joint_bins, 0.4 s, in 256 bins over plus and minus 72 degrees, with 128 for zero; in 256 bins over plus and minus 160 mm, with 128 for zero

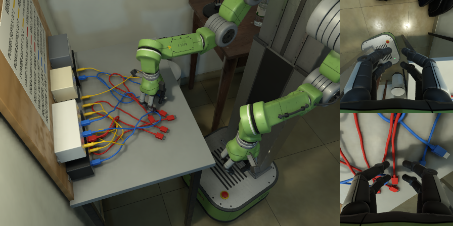R joints -1 -48 72 78 134 129 -72, 362 -191 37, 0 0 -100, -89 -46 0, 27, tips 18 -22 146, 18 21 147, -18 21 146, -18 -22 147. L joints 1 -58 58 106 130 135 -71, 278 198 51, 0 -1 -100, 94 -35 1, 20, tips 18 18 147, 18 -18 147, -18 -18 147, -18 18 147. Torso joints 702. Base. Camera 686 432 841, -34 -53 -78, -84 54 0

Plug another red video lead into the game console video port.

127 131 121 128 132 121 133 55 128 128 128 128 128 128 128 128 128 128 128 128 128 128 128 128 128 128 128 40 128 128 128 128 128 128 128 128 128 128 128 128 128 128 128 128
